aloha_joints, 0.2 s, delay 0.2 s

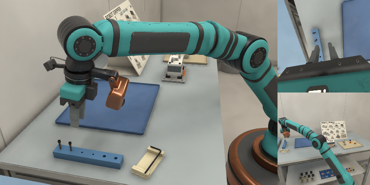R joints -53 38 43 -6 92 -143, 655 760 107, 16 4 -99, 27 -96 1, 30. Camera 254 1189 495, 39 -78 -48, -90 -44 -2
[-0.932, 0.655, 0.759, -0.106, 1.598, -2.499, 0.27]

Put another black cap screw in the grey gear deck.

[-0.941, 0.717, 0.703, -0.078, 1.561, -2.676, 0.27]
